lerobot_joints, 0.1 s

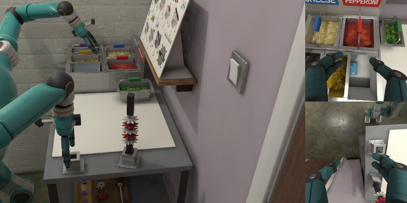R joints 114 108 -62 128 -63 98 140, 363 -328 989, 0 0 -100, 0 100 0, 77, tips 0 -47 146, 12 46 147, -12 46 147. L joints 135 119 -86 123 -87 76 -55, 476 410 1035, 54 2 -84, 1 -100 -2, 63, tips 0 41 145, 12 -39 147, -12 -40 147. Torso joints 372. Base. Camera 438 -1108 1631, 19 84 -51, 98 -19 5
{"right_j1.pos": 113.9, "right_j2.pos": 108.2, "right_j3.pos": -62.2, "right_j4.pos": 128.0, "right_j5.pos": -63.4, "right_j6.pos": 97.8, "right_j7.pos": 140.4, "right_grip.pos": 61, "right_thumb_x.pos": 0.0, "right_thumb_y.pos": -47.4, "right_thumb_z.pos": 145.8, "right_index_x.pos": 11.5, "right_index_y.pos": 46.4, "right_index_z.pos": 146.9, "right_middle_x.pos": -11.5, "right_middle_y.pos": 46.3, "right_middle_z.pos": 146.8, "left_j1.pos": 135.4, "left_j2.pos": 118.8, "left_j3.pos": -85.9, "left_j4.pos": 123.0, "left_j5.pos": -86.5, "left_j6.pos": 76.4, "left_j7.pos": -54.9, "left_grip.pos": 50, "left_thumb_x.pos": 0.0, "left_thumb_y.pos": 40.6, "left_thumb_z.pos": 145.1, "left_index_x.pos": 11.5, "left_index_y.pos": -39.4, "left_index_z.pos": 146.6, "left_middle_x.pos": -11.5, "left_middle_y.pos": -39.5, "left_middle_z.pos": 146.7, "t1.pos": 372.1, "forward.pos": 0.0, "left.pos": 0.0, "turn_left.pos": 0.0}

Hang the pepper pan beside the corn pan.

{"right_j1.pos": 113.9, "right_j2.pos": 108.2, "right_j3.pos": -62.2, "right_j4.pos": 128.0, "right_j5.pos": -63.4, "right_j6.pos": 97.7, "right_j7.pos": 140.3, "right_grip.pos": 61, "right_thumb_x.pos": 0.0, "right_thumb_y.pos": -47.9, "right_thumb_z.pos": 145.9, "right_index_x.pos": 11.5, "right_index_y.pos": 46.3, "right_index_z.pos": 146.8, "right_middle_x.pos": -11.5, "right_middle_y.pos": 45.9, "right_middle_z.pos": 146.9, "left_j1.pos": 134.1, "left_j2.pos": 109.9, "left_j3.pos": -84.4, "left_j4.pos": 121.6, "left_j5.pos": -88.6, "left_j6.pos": 76.0, "left_j7.pos": -47.4, "left_grip.pos": 50, "left_thumb_x.pos": 0.0, "left_thumb_y.pos": 40.9, "left_thumb_z.pos": 145.1, "left_index_x.pos": 11.5, "left_index_y.pos": -39.9, "left_index_z.pos": 146.7, "left_middle_x.pos": -11.5, "left_middle_y.pos": -40.0, "left_middle_z.pos": 146.7, "t1.pos": 372.0, "forward.pos": 0.0, "left.pos": -0.1, "turn_left.pos": 0.0}
